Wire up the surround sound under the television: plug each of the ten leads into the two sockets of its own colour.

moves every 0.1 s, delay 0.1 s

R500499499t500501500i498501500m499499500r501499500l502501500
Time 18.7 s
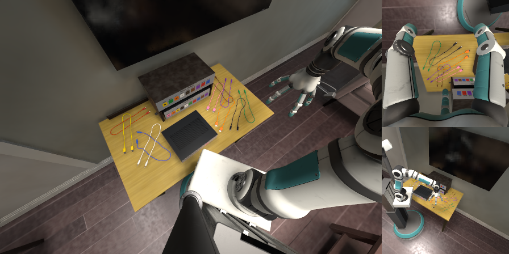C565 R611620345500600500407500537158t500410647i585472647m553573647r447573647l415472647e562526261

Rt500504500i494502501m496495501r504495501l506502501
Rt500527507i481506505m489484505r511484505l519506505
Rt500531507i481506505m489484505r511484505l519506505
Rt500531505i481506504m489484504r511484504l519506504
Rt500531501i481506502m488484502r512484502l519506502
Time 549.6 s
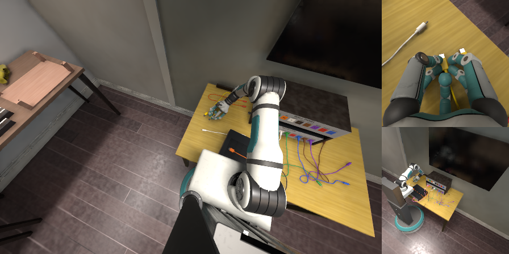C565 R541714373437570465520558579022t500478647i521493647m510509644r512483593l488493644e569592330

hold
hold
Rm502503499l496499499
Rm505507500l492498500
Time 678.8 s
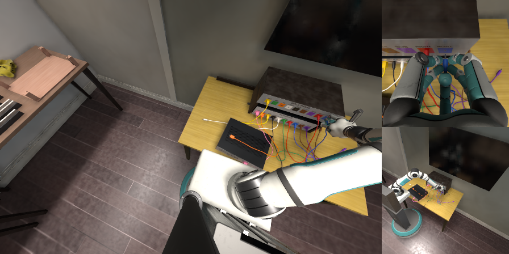C565 R702669336526574563532555423021t500477647i522493647m509507644r512483593l491494643e615555269

R501499504
R501498504
R500498503
hold
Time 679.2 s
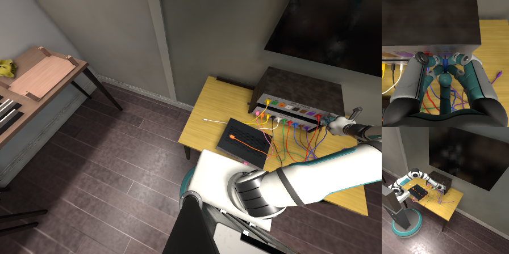C565 R703669338526574563532555423021t500477647i522493647m508507644r512483593l491495644e616556270

hold
hold
hold
R500499503
R502499506
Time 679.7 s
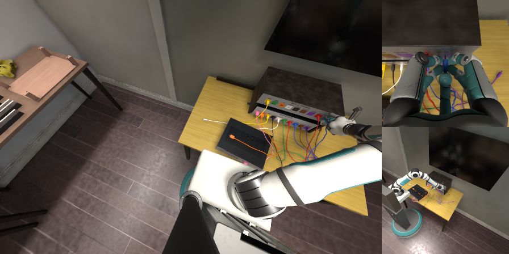C565 R703669338526574563532555423021t500477647i522493647m508508644r512483593l491495644e616556271

R502498507
R502498507
R502498506
R501499505t500499500i501498500
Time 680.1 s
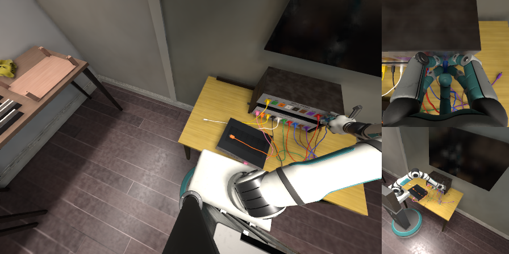C565 R704669340526574562532555423019t500479646i520495646m507509644r512483593l489497644e616557272

R500500503i502496501
R499500501i503495501m490487490
R499500501i504494502
Ri504494502
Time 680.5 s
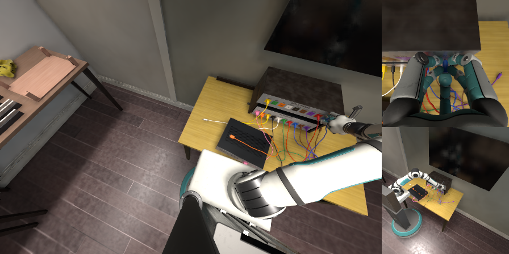C565 R704669340526574563532555423020t500478646i521493646m507508644r512483593l490496644e616556272

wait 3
Ri501500501m505506500l492498500
hold
Rt500500501m505507500
Ri503499502m504506500l492497499
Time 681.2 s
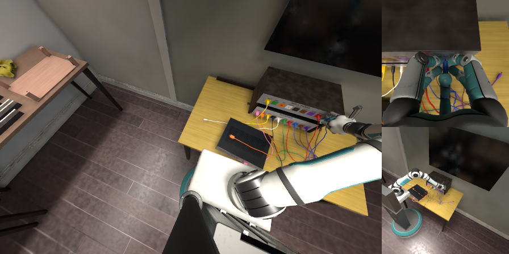C565 R704669340526573563532555423023t500479645i520495646m511513644r512483593l483494643e616556272

Ri504497502m501501500l497499499
R500500501499500500500t500497502i505494503m499499500l499499500
hold
hold
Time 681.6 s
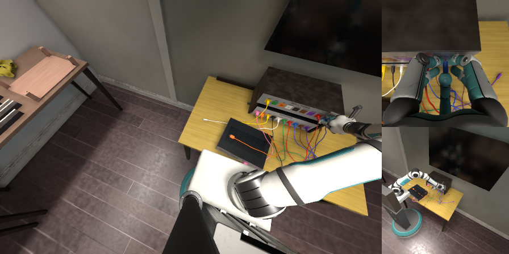C565 R704669340526574562532554422024t500480646i520494647m512514644r512483593l481493643e616556272

hold
R496502493503499499500
R494504486506499498500
R496503487505499498500t500500499i499501498l501501500
Ri497503498m499499502l502502502
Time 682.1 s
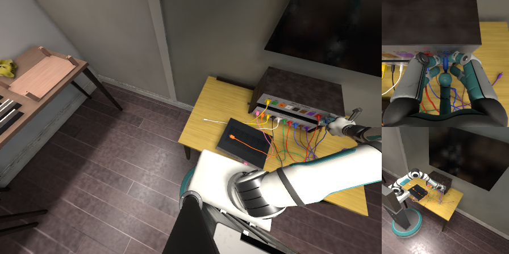C565 R703670336527570566533558426025t500477648i524490649m511514644r512483593l481493643e617556269

Rl504502501
Rm498499502l504502501
Rl502501502
hold
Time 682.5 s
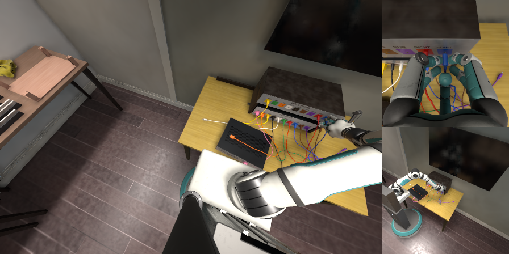C565 R703670336527569567534558426024t500478646i521493647m510513646r512483593l485495645e617556269

hold
hold
R498498499
hold
R499499499500501500500
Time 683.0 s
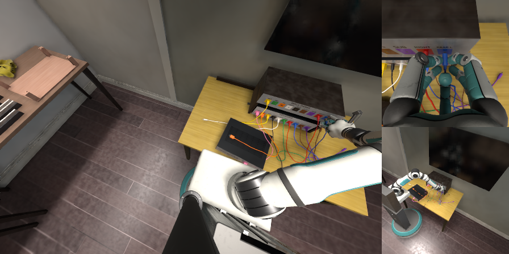C565 R702670336527569567534558426023t500478646i521493647m509513646r512483593l484495647e616556269

hold
R499499499500500500500
hold
hold
Rm494492497l510503497
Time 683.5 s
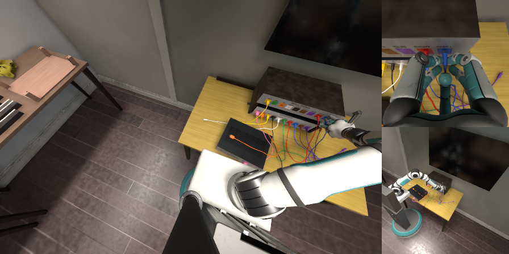C565 R703670335527569567533558426023t500478646i521493647m509513646r512483593l484495647e616556269

Rm491488492l514505492
Rm491488492l515505492
Rm491488490l515505489
R499498500m490488489l515506489
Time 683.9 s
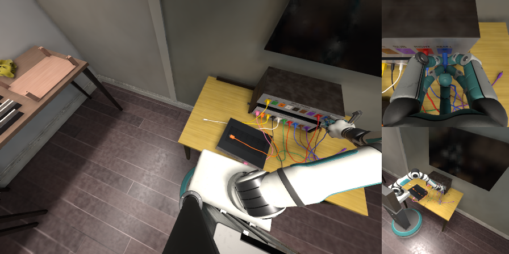C565 R702670335527569567533558426018t500478646i521493647m506506643r512483593l492496644e616556269

Rm489489489l514507489
hold
Rm489490490l513508490
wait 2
R499499502
R500498504
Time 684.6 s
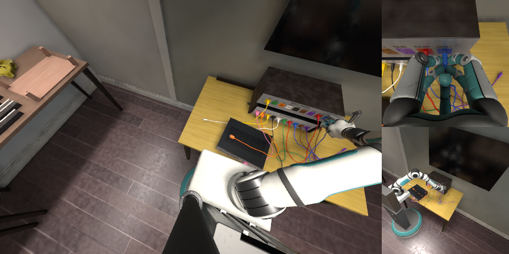C565 R703670336527569567533558426018t500478646i521493647m506505643r512483593l493496643e616556269

R501497507
R502497510
R503497512
R504497514
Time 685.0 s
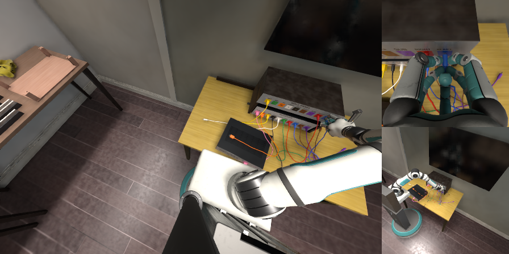C565 R703669338527570566533558426019t500478646i521493647m504509643r512483593l490500643e617556270

R505496514
R504494512
R503495511
hold
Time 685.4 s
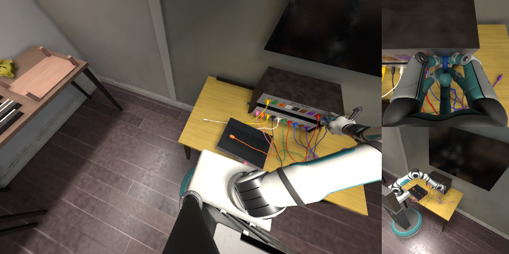C565 R704668340527570566533558425021t500478646i521493647m501512643r512483593l487503644e617557272

hold
hold
Ri501500500
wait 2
R500499504
R498501498
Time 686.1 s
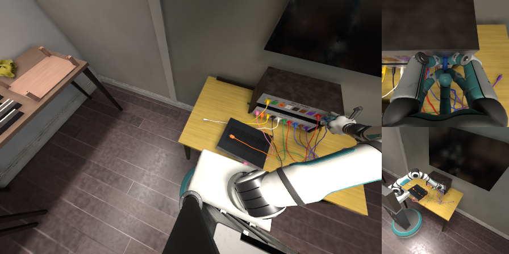C565 R704668340527570566533558425020t500478646i521493647m501512643r512483593l487503644e617556271

R497502495
R496502494
R497501496m490488490l515505490
Rm488490490l513507491
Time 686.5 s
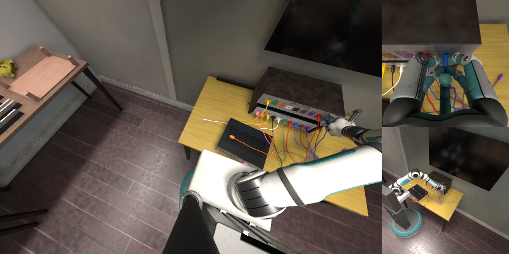C565 R703670337527569567534558426018t500478646i521493647m506506643r512483593l492497643e616556269

Rl512509491
hold
Rm501502499l497500499
Rm505506500l492497500
Rm505507500
Rm505507500l493497500
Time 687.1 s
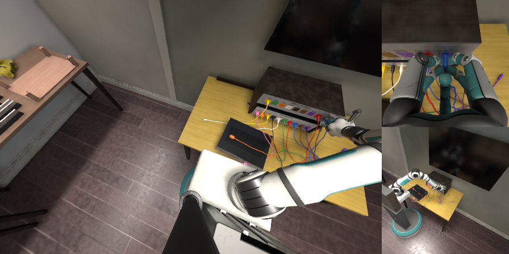C565 R703670337527569567534558426021t500478646i521493647m508509642r512483593l488496643e616556269

Rm503505503l496499502
Rm500502503l499500502
Rm497499502l502501502
Rm498499502l502501502
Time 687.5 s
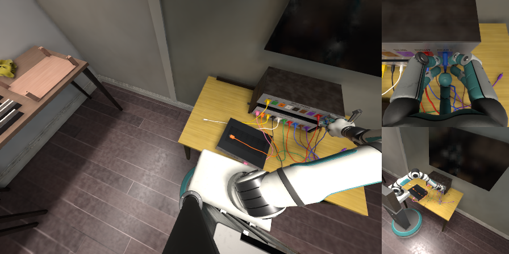C565 R703670337527569567534558426025t500478646i521493647m512515645r512483593l483494645e616556269

hold
hold
Rm499499500
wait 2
R492487493500499500500
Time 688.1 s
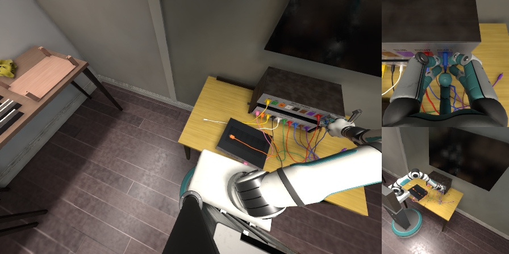C565 R703670337527569567534558426023t500478646i521493647m510513646r512483593l485495646e617556269

R483476488499496500500
R468476488499491500500
R455485493499486501500
R449492498498484501500
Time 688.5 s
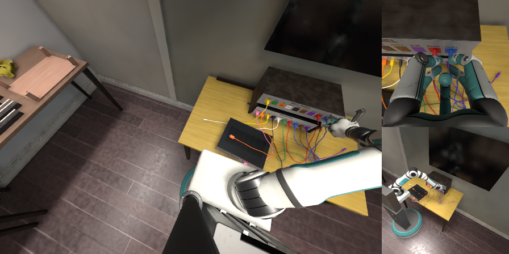C565 R693662333521570568540558429023t500478646i522493647m509513646r512483593l485495646e609547266

R447496501498483501500
R446499502499483501500
R447500502499484501500
R447500503499484502500
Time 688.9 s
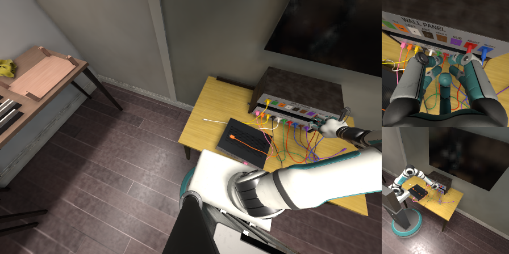C565 R670661333503572569556556439023t500478646i522493647m509513646r512483593l485495646e601541265

R446501504499484502500
R447503504499485502500
R447504505500485502500
R448506506500484502500
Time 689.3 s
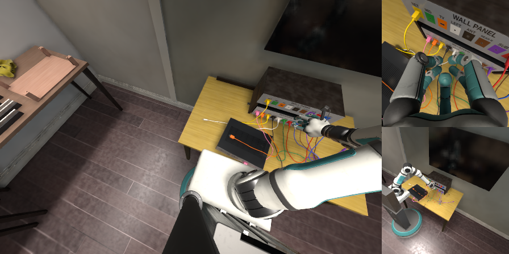C565 R647662335486573567567557452023t500478646i522493647m509513646r512483593l485495646e595538266

R449508507500484502500
R450509509500485502500
R450510509499485502500
R450512510499484502500
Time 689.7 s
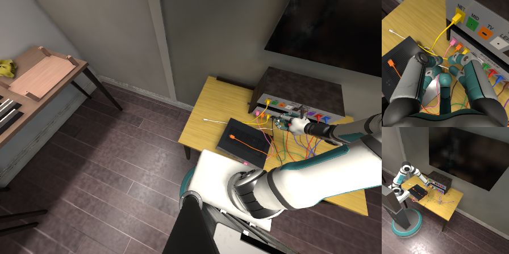C565 R624666339469572562575558469023t500478646i522493647m509513646r512483593l485495646e592537270

R451513512500484502500
R451514513500484502500
R452514514500484502500
R453514516500484502500
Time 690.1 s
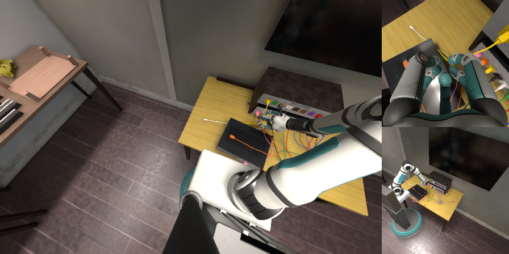C565 R602672344454572551579560487023t500478646i522493647m509513646r512483593l485495646e591540279

R454515517501484502500
R454516519501484502500
R455516520501484501500
R456516522502483500500
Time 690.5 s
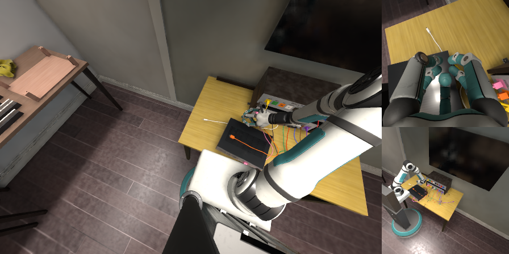C565 R581679352441571539578562506023t500478646i522493647m509513646r512483593l485495646e588546292

R456516522503483500500
R457517523503483500500
R458518524503483500500
R460521523504483499500
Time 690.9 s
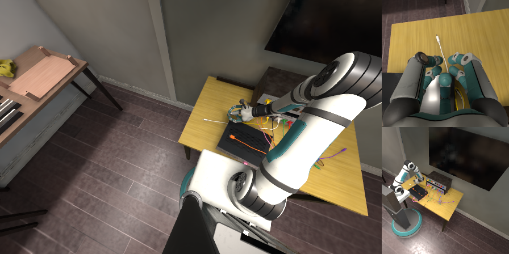C565 R562687362433570524574561529023t500478646i522493647m509513646r512483593l485495646e582554306

R464524520505485499500
R475526513504490500500
R486525506502494500500
R495515501
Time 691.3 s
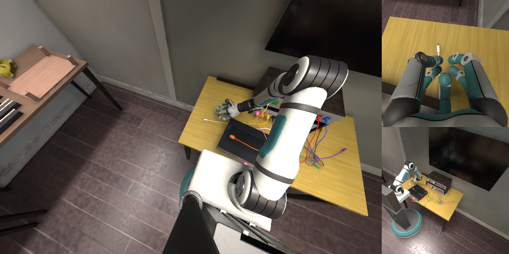C565 R548698369429569514567559546023t500478646i522493647m509513646r512483593l485495646e577565316

hold
hold
hold
hold
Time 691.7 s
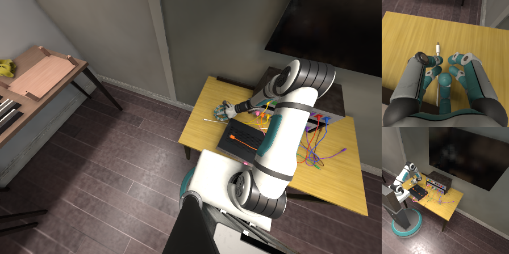C565 R547701369430570514567558547023t500478646i522493647m509513646r512483593l485495646e577566317

hold
hold
hold
R501499499
R502499498
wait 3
R484505496500499500500
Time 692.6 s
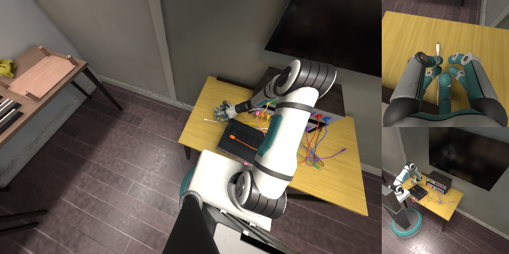C565 R547701369429570514567558547023t500478646i522493647m509513646r512483593l485495646e577566317

R468511494
R461514493501499500500
R464514493501498500500
R478518494
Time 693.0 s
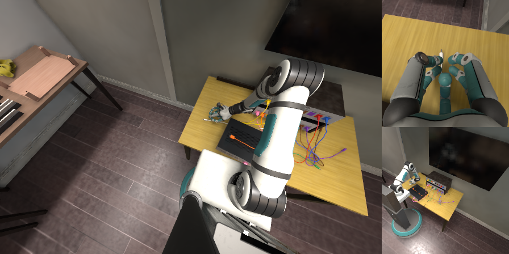C565 R534706367429570513566558548023t500478646i522493647m509513646r512483593l485495646e569569321

R494520497
R501516499
R501510499
R500506499
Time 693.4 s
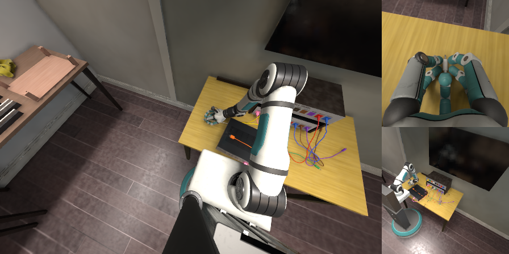C565 R531714366429569512565558549023t500478646i522493647m509513646r512483593l485495646e569575324

R500503499
Rm500502501l498501501
R500501499m500504502l497503502
Rm499506503l495504502
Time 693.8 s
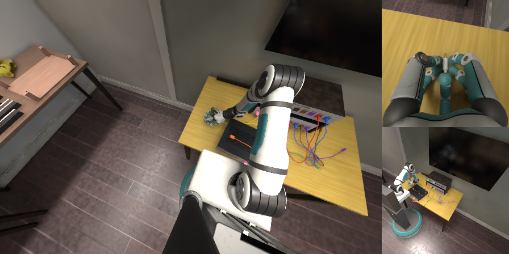C565 R531715366429569512565558549023t500478646i522493647m510511646r512483593l486493646e569575324

Rm498508504l493506503
Rm498510504l491507503
Rm498512504l490508503
hold
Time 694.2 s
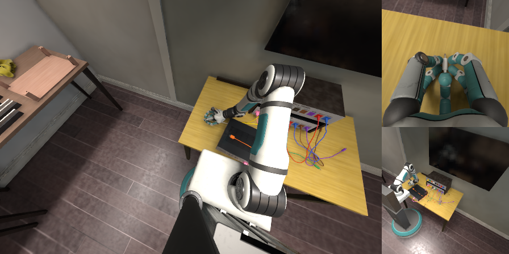C565 R531714367429569512565558549022t500478646i522493647m508512647r512483593l485495647e569575324

hold
R499503499
hold
Rm502501500l500500499
R499504499m504502499
Rm505503499l499499499
Rm505505501l497501500
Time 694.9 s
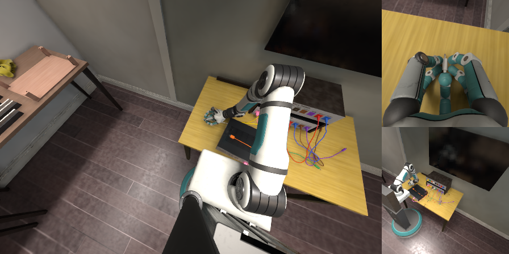C565 R530715367429569512565558549022t500478646i522493647m510511645r512483593l487494645e568576325

Rm504508503l494503502
Rm501508504l492504504
Rm492496499l506507499
Rm490492495l512508492
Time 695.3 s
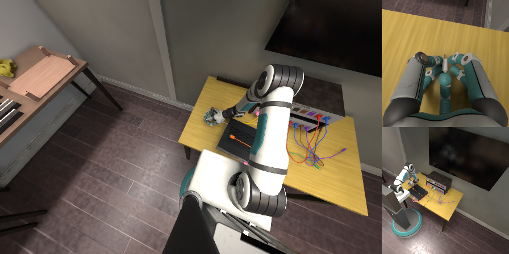C565 R530715367429569512565558549024t500478646i522493647m512513645r512483593l487494645e568576325

Rm491492495l512507492
Rm494498498l506505495
R500499498
hold
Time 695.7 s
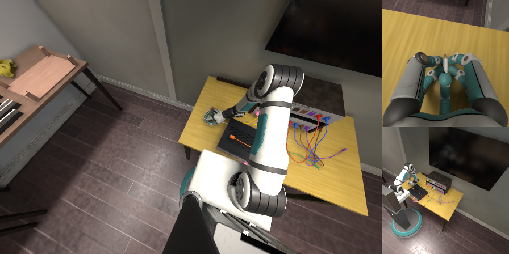C565 R530715366429569512565558549022t500478646i522493647m510509645r512483593l491496643e568576324

hold
hold
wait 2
Rm489488490l515505489
hold
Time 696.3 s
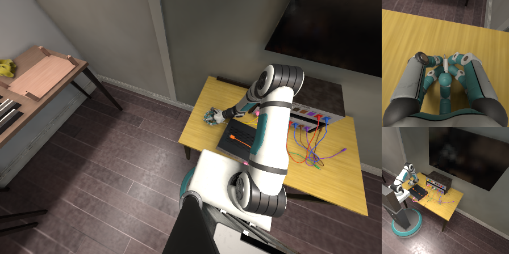C565 R530715366429569512565558549022t500478646i522493647m509510645r512483593l491497643e568576324

hold
Rm489490491l513507490
Rm488491491l512507491
hold
hold
